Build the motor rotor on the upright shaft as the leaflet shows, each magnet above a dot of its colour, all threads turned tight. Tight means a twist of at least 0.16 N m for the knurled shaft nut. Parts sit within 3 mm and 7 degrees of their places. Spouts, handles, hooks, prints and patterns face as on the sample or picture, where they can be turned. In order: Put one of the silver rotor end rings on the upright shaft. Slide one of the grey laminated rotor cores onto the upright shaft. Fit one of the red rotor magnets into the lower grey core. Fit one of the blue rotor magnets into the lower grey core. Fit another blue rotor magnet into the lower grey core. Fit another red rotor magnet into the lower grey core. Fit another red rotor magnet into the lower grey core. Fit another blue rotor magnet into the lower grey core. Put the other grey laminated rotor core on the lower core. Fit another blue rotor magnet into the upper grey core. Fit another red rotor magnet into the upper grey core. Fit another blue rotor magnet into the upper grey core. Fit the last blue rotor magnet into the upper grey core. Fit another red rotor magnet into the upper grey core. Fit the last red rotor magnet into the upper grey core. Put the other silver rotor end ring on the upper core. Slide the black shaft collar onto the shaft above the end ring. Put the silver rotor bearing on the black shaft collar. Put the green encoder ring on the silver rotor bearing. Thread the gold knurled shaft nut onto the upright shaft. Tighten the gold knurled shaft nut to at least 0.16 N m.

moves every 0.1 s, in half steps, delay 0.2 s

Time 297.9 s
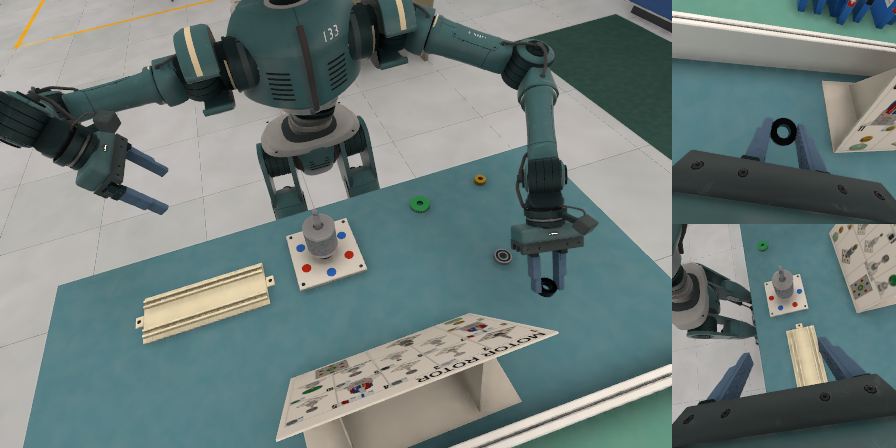C552 R408613362548586515529501404091e339597407 L577668334505577436400500493033e592614441

L398474537502524501500
L396472538500524502500
L395472536500522500500
L396470538500522500500
L396470538500524500500e496490484
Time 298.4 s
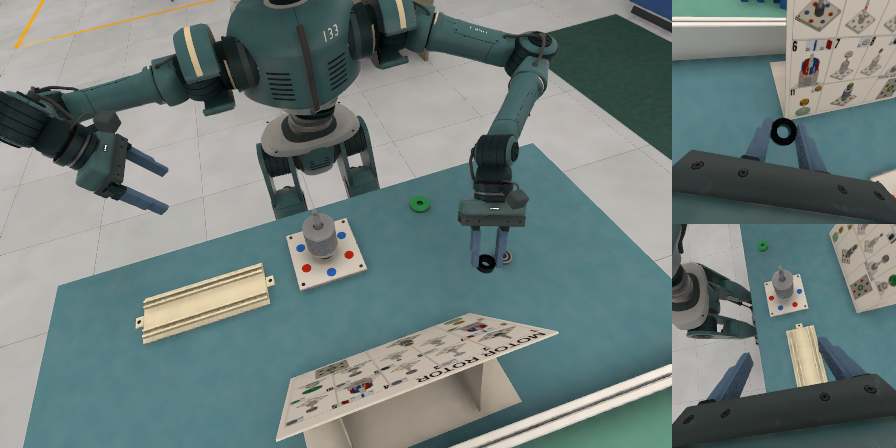C552 R408613362548586515529501404091e339597407 L549660344491577437401500515033e593613443

L400472537500524500500e492490477
L398472537500522502500e489494472
L396472538500522502500
L398472537500522500500
L398470539500522500500
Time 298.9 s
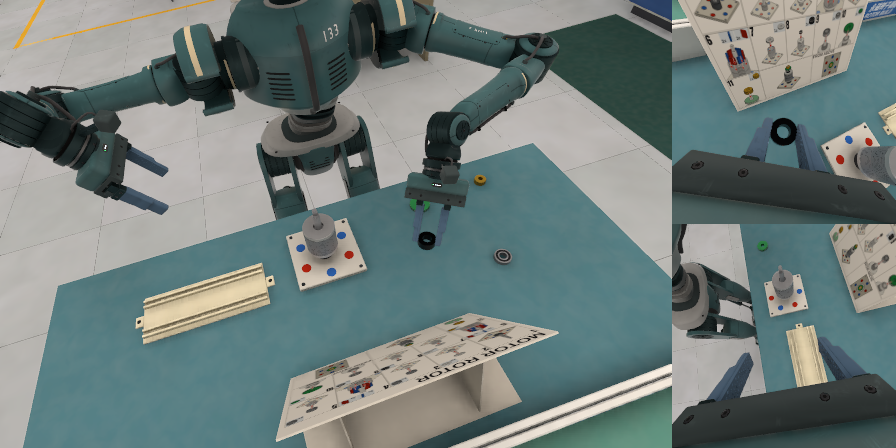C552 R408613362548586515529501404091e339596407 L521652354477577440406500535033e590611437

L398470539500522500500
L398472539500524500500e468488444
L398472537500524500500e461488440
L400472537502522500500e456494439
L402476538502520501500e448492439
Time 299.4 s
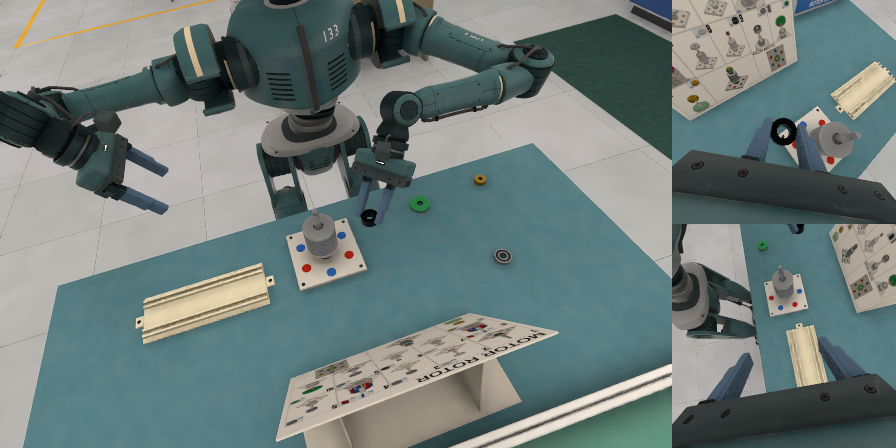C552 R407613362548587515529501404091e339597407 L493644365465577446416500554033e582610422

L408488537500520502500e446498445
L417500532500518500500e449502453
L444514522500512500500
L474524510500506500500
L493518504
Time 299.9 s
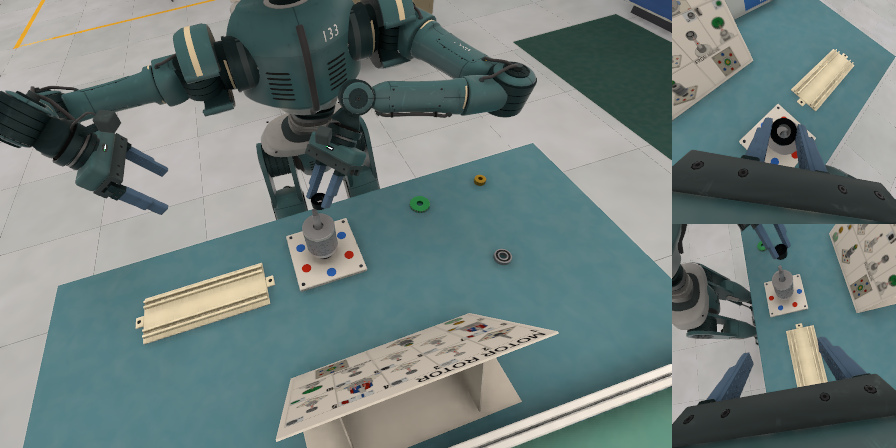C552 R407613362548586515529501404091e339596407 L471642374457577453426500567033e568609409

L500506500500502502500
R500500500 L500500500
hold
L500500500
hold
L498504500
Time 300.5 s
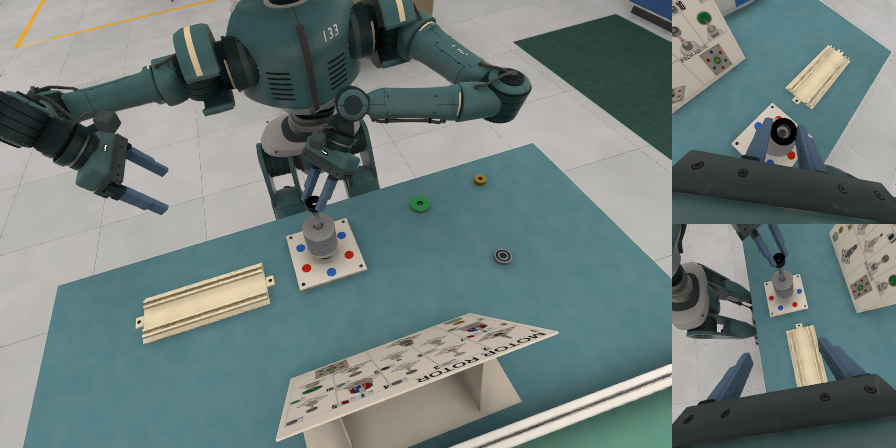C552 R408613362548586515529501404091e339596407 L470644374456577454427499569033e568611409

L496512499
L496520499
L498522500
L500524500
L502524500
L500524500
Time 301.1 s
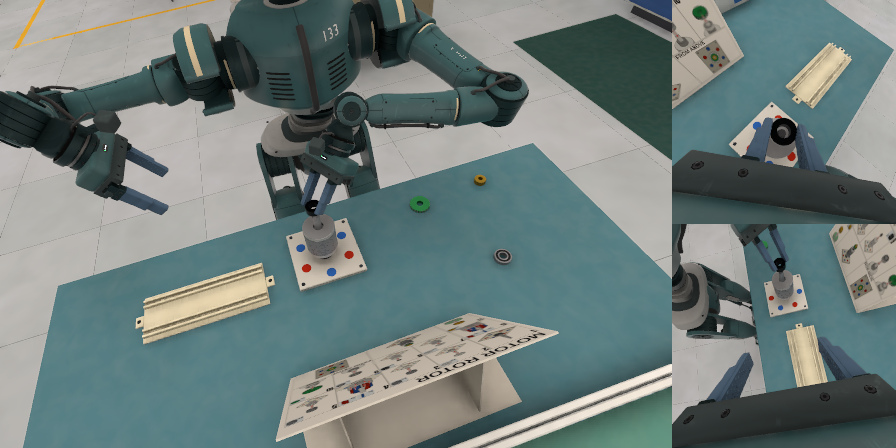C552 R408613362548586515529501404091e339596407 L469649374456577454427499569033e568615409

L500524500
L500520500
L500518500
L500516500
L500514500
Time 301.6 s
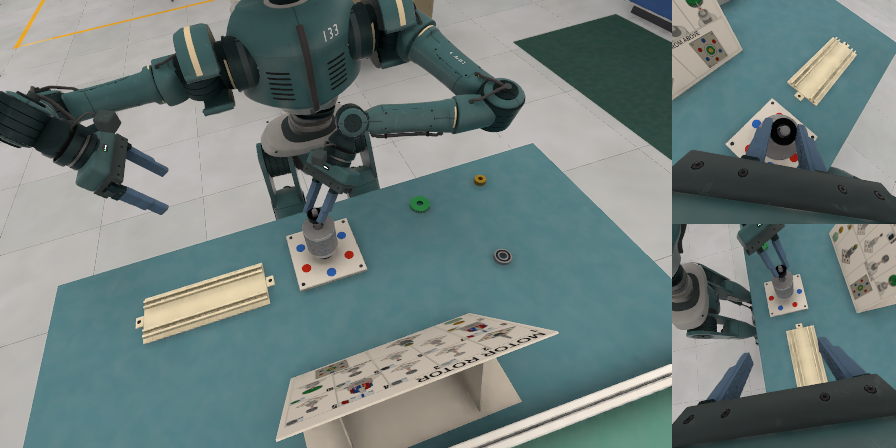C552 R408613362548586515529501404091e339596407 L469655374456577454427499569033e568619410

L500514500
L500514500
L500514500e500502500
L502514500
L502512500
